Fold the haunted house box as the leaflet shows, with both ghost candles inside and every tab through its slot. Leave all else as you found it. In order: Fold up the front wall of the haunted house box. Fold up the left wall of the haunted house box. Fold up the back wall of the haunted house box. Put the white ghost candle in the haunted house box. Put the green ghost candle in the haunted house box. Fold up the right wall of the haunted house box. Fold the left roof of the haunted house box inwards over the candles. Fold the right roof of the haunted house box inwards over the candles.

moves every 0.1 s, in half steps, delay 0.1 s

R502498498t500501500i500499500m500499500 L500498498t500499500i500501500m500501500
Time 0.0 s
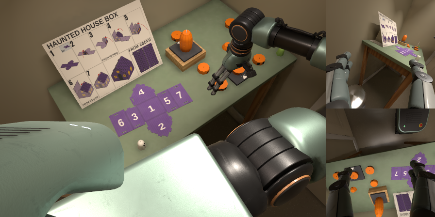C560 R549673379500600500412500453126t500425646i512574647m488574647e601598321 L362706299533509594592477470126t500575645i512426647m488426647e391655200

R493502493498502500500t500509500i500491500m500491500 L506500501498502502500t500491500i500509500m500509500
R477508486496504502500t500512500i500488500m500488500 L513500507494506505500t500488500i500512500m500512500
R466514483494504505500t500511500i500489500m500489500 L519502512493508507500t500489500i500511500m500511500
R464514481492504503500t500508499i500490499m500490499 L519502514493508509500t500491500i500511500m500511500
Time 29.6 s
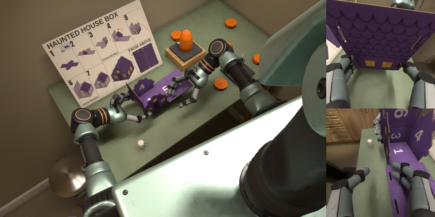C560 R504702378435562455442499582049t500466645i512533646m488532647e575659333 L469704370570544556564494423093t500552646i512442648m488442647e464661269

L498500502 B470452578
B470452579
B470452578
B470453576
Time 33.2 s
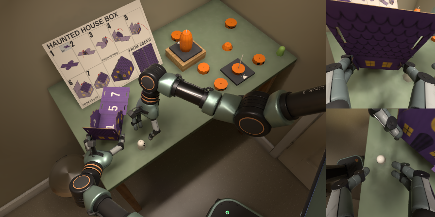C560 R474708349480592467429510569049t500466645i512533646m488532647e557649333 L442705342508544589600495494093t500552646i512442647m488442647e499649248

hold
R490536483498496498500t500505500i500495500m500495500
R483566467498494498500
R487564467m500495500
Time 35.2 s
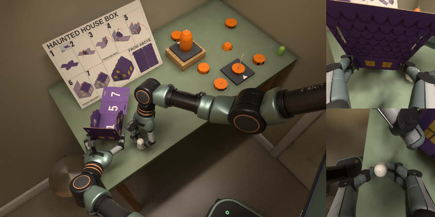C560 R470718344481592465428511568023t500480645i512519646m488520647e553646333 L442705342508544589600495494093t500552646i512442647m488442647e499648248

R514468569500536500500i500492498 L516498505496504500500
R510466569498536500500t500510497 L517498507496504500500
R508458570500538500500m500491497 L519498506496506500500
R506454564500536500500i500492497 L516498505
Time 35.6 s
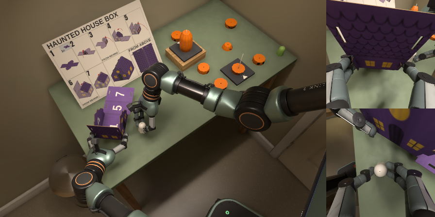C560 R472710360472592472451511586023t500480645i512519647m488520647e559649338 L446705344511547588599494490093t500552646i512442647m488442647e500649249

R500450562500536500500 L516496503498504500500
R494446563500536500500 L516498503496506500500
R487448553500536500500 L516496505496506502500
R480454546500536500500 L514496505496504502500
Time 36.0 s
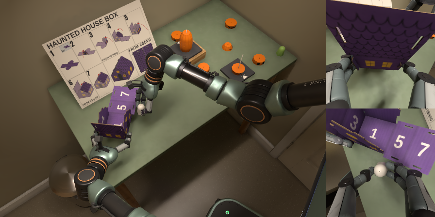C560 R471699373466592480475511596022t500480645i512519646m488520646e560648343 L448705345514549586599495487093t500552646i512442647m488442647e501649250

R471462533500536500500 L516498505496504500500
R464470521500538500500 L516496505498506500500
R456482502502538502500 L516498503498506500500
R451494486502536500500 L514498503496504500500
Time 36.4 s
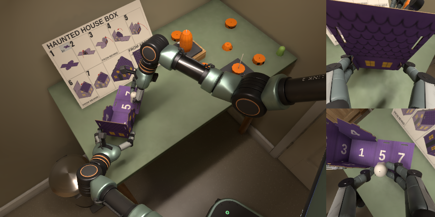C560 R465694379462592489499512599022t500480645i512519646m488520646e556645345 L451705346517551585599495484093t500552646i512442647m488442647e502649251

R447504473502536500500t500511496 L514496503496504500500
R447510465502534502500t500512496i500491497m500490497 L514496503498504500500
R464524459500522502500 L512498501498504500500
R484536459500508500500
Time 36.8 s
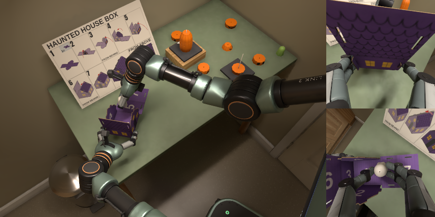C560 R452696372460592499524511597022t500480645i512519646m488520646e548639338 L454706347519553583598494481093t500552646i512442647m488442647e503649252

R494546458
R496544460
R500534474
R503524488
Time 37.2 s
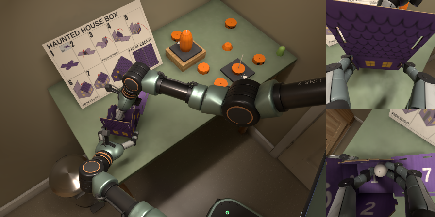C560 R451706365461592499524511596022t500480645i512519646m488520646e547639335 L454706347519553583598494481093t500552646i512442647m488442647e503649253

R502510500
hold
R504498500
hold
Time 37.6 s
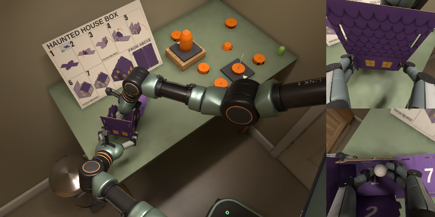C560 R451707365460592499524511596022t500480645i512519646m488520646e547639335 L454706347519553582598494481093t500552646i512442647m488442647e503649253

Rt500509497i500493498m500493498
Rt500503499i500498499m500497499
Rt500499500i500501500m500501500
Rt500498500i500502500m500502500
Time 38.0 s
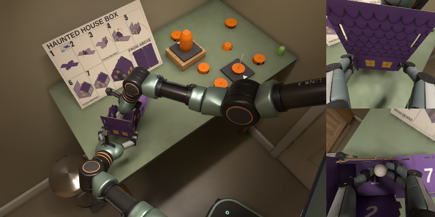C560 R451707365461592499524511596024t500479645i512520647m488520646e547639335 L454706347519553582598494481093t500552646i512442647m488442647e503649253

Rt500497500i500503500m500503500
Rt500496500i500504500m500504500
Rt500488500i500513500m500512500
Ri500511500m500512500
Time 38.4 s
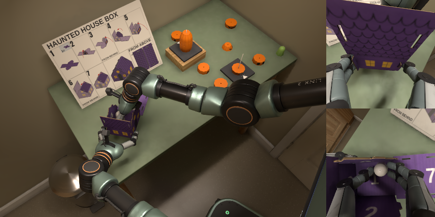C560 R451708365461592499524511596034t500474646i512525647m488525646e547639335 L454706347519553582598494481093t500552646i512442647m488442647e503649253

Rm500512500
Rm500508500
Ri500501500
hold
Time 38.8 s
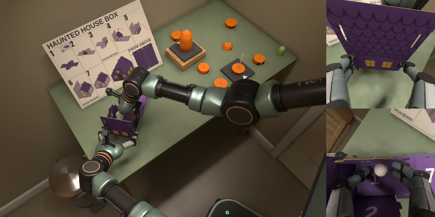C560 R451708365461592500524511596051t500466646i512533647m488536646e547639335 L454706347519553582598494481093t500552646i512442647m488442647e503649253

R504492500
R504472500
R504450502m500499500
R506432522m500497500
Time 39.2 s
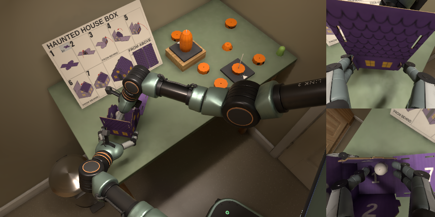C560 R451703365460592500524511596052t500466645i512533647m488537646e548640334 L454706347519553582598494481093t500552646i512442647m488442647e503649253

R514428543m500496500
R531442553500498498500 L504496500
R549458554502496498500 L506496501
R573482552503494494500 L510496503500502500500
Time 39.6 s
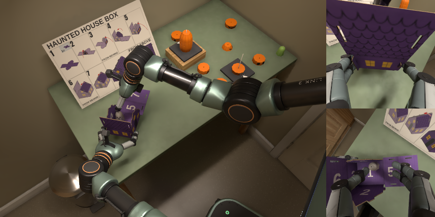C560 R456691375461592500523510597050t500466645i512533647m488534647e551642339 L454706347519553582598494481093t500552646i512442647m488442647e503649253

R593498548503492492500 L512496501500504500500
R601508547503490492500 L510494501
R601510547503490492500 L510494501500504500500
R599510551503490490500 L510496501
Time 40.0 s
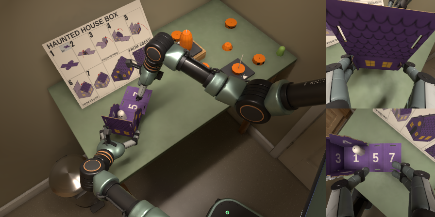C560 R476692385466594500517506598050t500466645i512533647m488533647e563650343 L456705348522553582597494478093t500552646i512442647m488442647e503649253

R597508554501490490500 L510496501502504500500
R595508554501490492500 L510498499
R599510553503490492500 L510496499500504500500
R599510553503490492500 L510496499
